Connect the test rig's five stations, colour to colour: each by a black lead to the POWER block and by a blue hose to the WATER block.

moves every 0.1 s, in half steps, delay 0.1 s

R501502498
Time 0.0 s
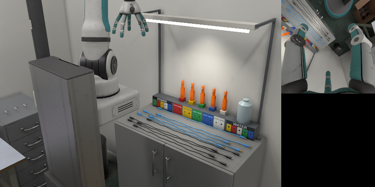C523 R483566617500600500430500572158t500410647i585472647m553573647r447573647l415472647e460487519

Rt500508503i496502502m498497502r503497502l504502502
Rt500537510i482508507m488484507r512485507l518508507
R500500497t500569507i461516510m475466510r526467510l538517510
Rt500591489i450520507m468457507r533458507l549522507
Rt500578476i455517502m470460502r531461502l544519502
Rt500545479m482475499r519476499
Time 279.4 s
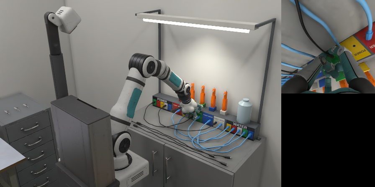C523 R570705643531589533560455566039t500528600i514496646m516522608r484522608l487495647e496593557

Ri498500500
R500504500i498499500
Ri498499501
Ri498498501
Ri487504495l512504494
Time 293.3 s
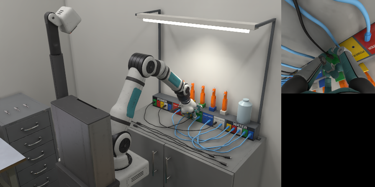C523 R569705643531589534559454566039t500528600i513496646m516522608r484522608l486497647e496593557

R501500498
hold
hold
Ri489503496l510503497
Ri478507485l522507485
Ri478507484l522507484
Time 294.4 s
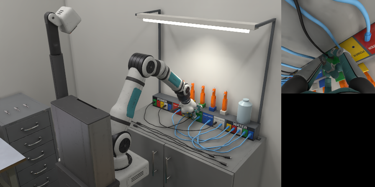C523 R569705643530589534560455566039t500528600i508500643m516522608r484522608l491499644e496593557

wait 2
R505502504501500498500
R511504506503500497500
R512500510505500497500
R513496513507500495500
R513496513508500493500
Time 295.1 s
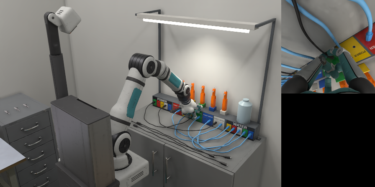C523 R570706644531588535559453566039t500528600i508496644m516522608r484522608l491496645e496593557

R516494515508500493500
R517494517508500493500
R518494519508500493500
hold
hold
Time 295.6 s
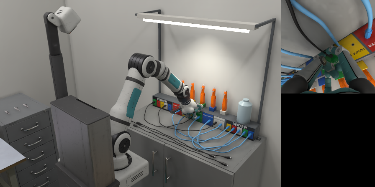C523 R571705645535585539557448563038t500528600i508491644m516521608r484521608l491491645e496593557

hold
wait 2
R508502509
R505504504
R501506498
R498508496501500498500l522510483
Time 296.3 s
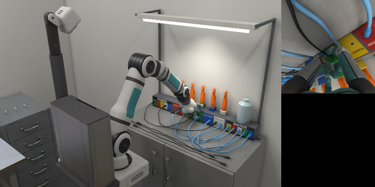C523 R571705645536585540557447563038t500528600i508493644m516521608r484522608l491493645e496593557

R500504497i477506483l522507483
Ri477503484l523504484
Rl523502484
hold
R502502501i495501495l505501495
Ri511497500l489497500
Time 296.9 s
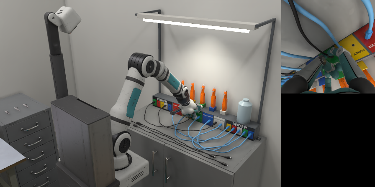C523 R571705644536584540556446563039t500528600i508497644m516522608r484522608l491497644e496593556

Rl489497500
Ri511497500l488497500
Ri506499501l486498501
Ri502500502l483498504
Ri501500503l481498508
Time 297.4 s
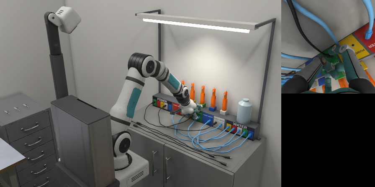C523 R571706645536584540556446562039t500528600i514495641m516522608r484522608l487495639e496593556

Ri501500502l486500508
Rl491501506
Rl495502505
Rl497502504
Rl497502504
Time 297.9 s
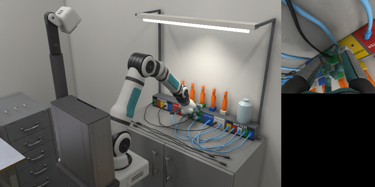C523 R570705645536584540557446562039t500528600i512496642m516522608r484522608l487496642e495593556

Rl494501505
R501498496l491500505
R495482491499498502500l489499504
R492462478496502505500l489498502
R496452448495512506500i500500502l500498500
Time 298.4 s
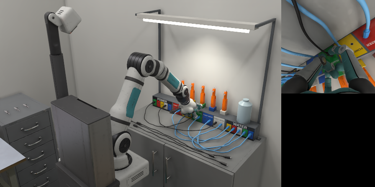C523 R570701642535585538558448563039t500528600i514495643m516522608r484522608l479496647e494591554

R503456420494522508500i500500503l506500499
R516472397495534506500i499500503l508500499
R527488383496542505500
R535502380497546503500l503500500
R541510379497548503500
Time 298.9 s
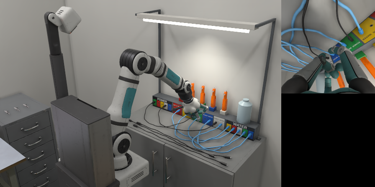C523 R574694617540588525576453545039t500528600i514495646m516522608r484522608l486495646e488585543

R542512377497548503500
R541510379496548502500i500500501
R543512380499548502500
R543512380499548502500
R543512380499548502500
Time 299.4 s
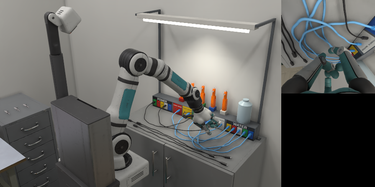C523 R585697583544590505589456507039t500528600i514495647m516522608r484522608l486495647e488583535

R542512385499546502500
R536510398499540502500
R531508414499534502500
R523508436499526502500
R515506456499518502500
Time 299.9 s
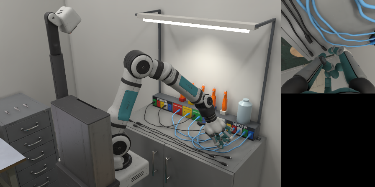C523 R595700555541591489587458474039t500528600i514495647m516522608r484522608l486495647e493583531

R508502478
hold
R500502500
hold
R500506500
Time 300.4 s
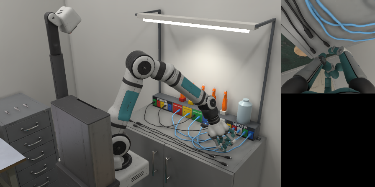C523 R596700551539591486585458469039t500528600i514495647m516522608r484522608l486495647e494584530

R499524502501502498500
R497542503500504500500
R497546503500504500500
R499542502
R497534500
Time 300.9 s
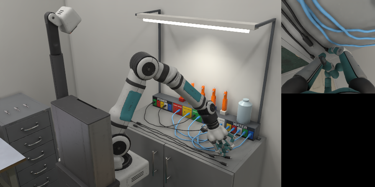C523 R596708551539591485584458467039t500528600i514495647m516522608r484522608l486495647e498586532

R498524499
R498514499
hold
Ri502497501l499497502
Ri503495502l498495503
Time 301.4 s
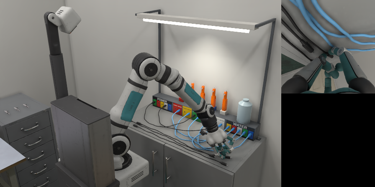C523 R596712552540591485584458467039t500528600i512498646m516522608r484522608l487497646e501587533

Ri504493502l497494504
Ri505491503l495492504
Ri505490503l493490504
hold
Ri486505494l514505492
Ri479508485l520507486
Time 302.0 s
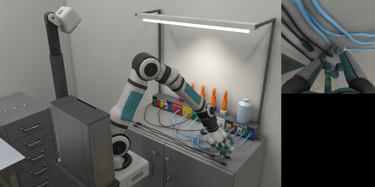C523 R596711552540590485584457467039t500528600i513495646m516522608r484522608l488496646e501587533

Ri481508486
Ri486502490l514501490
Ri488499493l513498492
Rl512499493
hold
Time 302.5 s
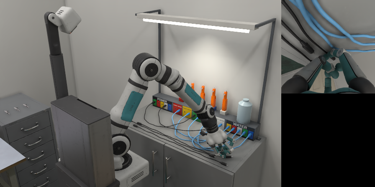C523 R596713552540591485584458467039t500528600i507501642m516522608r484522608l494501642e501587533

hold
hold
hold
R500482500
R499460502500496500500
R494452513500484500500
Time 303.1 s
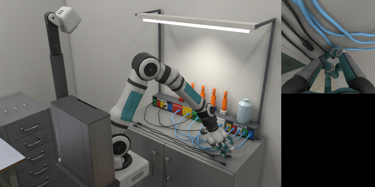C523 R596708552540591486585458468039t500528600i507499643m516522608r484522608l494500643e498586532

R489458527500470503500
R483464540500460503500
R480470553500456503500
R478482572500454503500
R477494586501454506500
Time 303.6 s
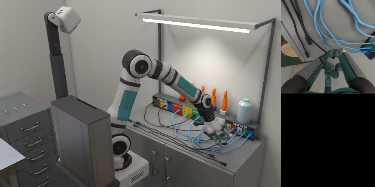C523 R591699566540592501591460501039t500528600i507499643m516522608r484522608l494500643e491583531

R474500592499456504500
R473502597500456503500
R472502598500456503500
R473502597499456504500
R473502597499454504500
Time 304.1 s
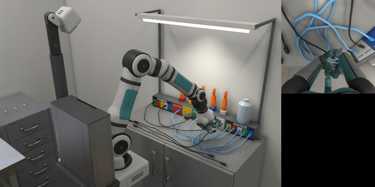C523 R585698590535593514586463536039t500528600i507499643m516522608r484522608l494500643e491584535

R475504598500456503500
R479506593500460503500
R482510589500464503500
R491516578500474503500
R501522565502486501500
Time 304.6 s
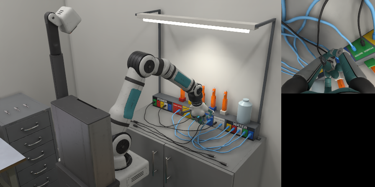C523 R579700617525594524567466566039t500528600i507499643m516522608r484522608l494500643e496588545

R507522549500492500500
R505516535500494500500
R502508517
R500504503
hold
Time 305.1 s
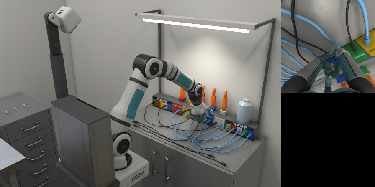C523 R580704627523594525563466570039t500528600i507499643m516522608r484522608l494500643e501593552

hold
R503500500
R507498501499500502500
R509498502
R509500502
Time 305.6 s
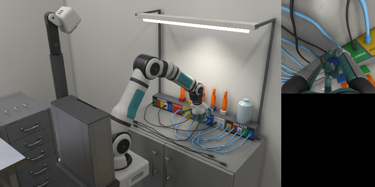C523 R581704628522594525563467570039t500528600i507499643m516522608r484522608l494500643e502594553

R507500503
R505500504
R502502504
R503502505
R503500505
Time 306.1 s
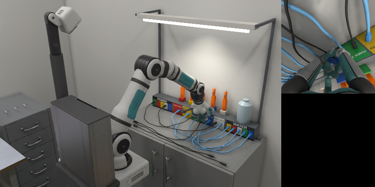C523 R583704629522595524563467570039t500528600i507498643m516522608r484522608l494499643e503595554

R503498505503502497500
R503498505
hold
hold
hold
R503500503505500497500
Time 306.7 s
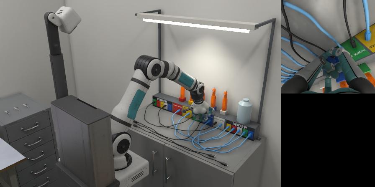C523 R583703630523594525563466570039t500528600i507496643m516522608r484522608l494497643e503595554

R505500507508500493500
R507498508508500493500
R507498508507498495500
hold
R505498507503500497500
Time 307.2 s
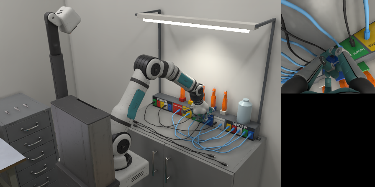C523 R584703631526592529562461568039t500528600i507494644m516522608r484522608l494494644e502594553

R503498505
hold
hold
R502500501
R501502498
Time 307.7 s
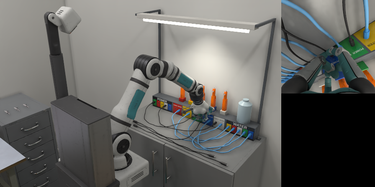C523 R584703631527592530561460568039t500528600i507494644m516522608r484522608l494494644e502594553

R500504497
R498502496
hold
hold
R500502500
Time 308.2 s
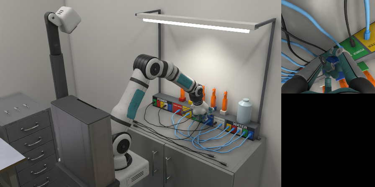C523 R583703630527592530561460568039t500528600i507497643m516522608r484522608l494497643e502594553

hold
hold
Ri511496501l489496501
Ri511496500
Rl489496500
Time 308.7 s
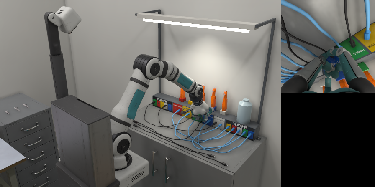C523 R583704630527591530561460568039t500528600i509496643m516522608r484522608l492497643e502594553

Ri506499502l493498502
Ri500501503l500501503
Ri497502503l502502503
hold
Rl503501500
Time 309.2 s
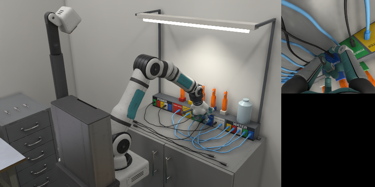C523 R583704630527591530561459568039t500528600i516495646m516522608r484522608l484495646e502594553

hold
Ri499500500l501500500
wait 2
R502508501505500497500
R503512505509500492500
hold
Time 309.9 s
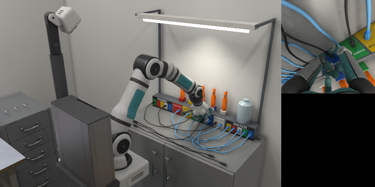C523 R584705631529590532560457567039t500528600i514495647m516522608r484522608l486495646e502594553

R500504500
hold
hold
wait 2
R500504500
hold
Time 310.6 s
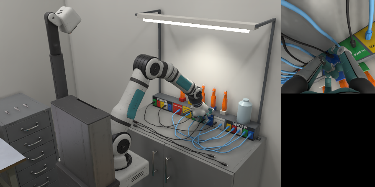C523 R584705631531589533560455566039t500528600i514495647m516522608r484522608l487495646e502594553

hold
Ri481506488l519507488
Ri478507485l522508485
Ri479507484l521507484
Ri479507483l521506484
R502500501l521505484
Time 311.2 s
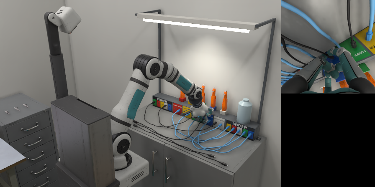C523 R584705631530589533560455566039t500528600i509498644m516522608r484522608l491498644e502594553

hold
hold
Ri479504484
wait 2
R503502505503500497500
R507502508505500497500
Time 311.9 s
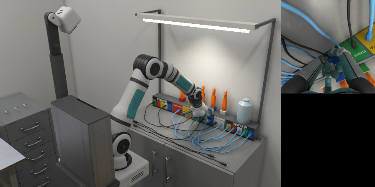C523 R583705631530589533560455566039t500528600i509499643m516522608r484522608l491499643e502594553

R510500510505500497500
R513498513507500495500
R513498516508500493500
R515496517508500493500
R518496519508500493500
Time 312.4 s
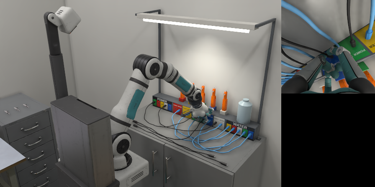C523 R584705632533587537558451564039t500528600i508494643m516522608r484522608l491494644e502594553

R519496518507500495500
hold
hold
hold
R516498515503500497500
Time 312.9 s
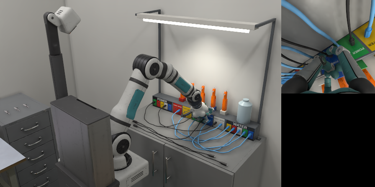C523 R585705633535585539557447563037t500528600i509492643m516520607r484520607l491492644e502594552

hold
R511500512
R506504505
R502506501
R500508497
